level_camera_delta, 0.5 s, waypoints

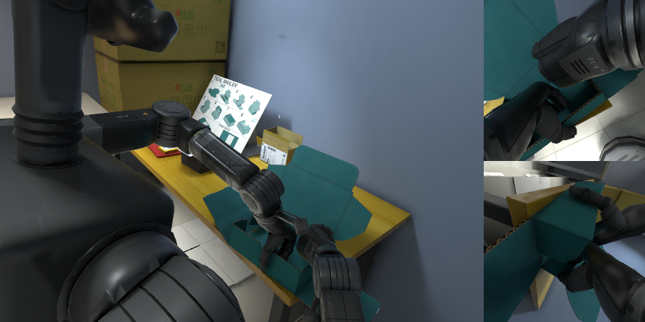R 255 494 572, 67 43 60, -69 4 73, 0, tips 15 42 123, 20 53 125, 6 53 126, -12 48 122, -28 49 109. L 129 530 555, -16 98 -14, -75 -21 -63, 39, tips 15 -11 124, 21 -63 124, 4 -66 124, -13 -62 122, -28 -64 110. Base. Camera 549, 4 43 90, 100 -10 0

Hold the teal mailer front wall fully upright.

R497502497506500494500t504532482i499478489m499485491r500501500l500501500 L497506500500500502502t500499500i500497501m500498501r500499500l500500500 B500500500
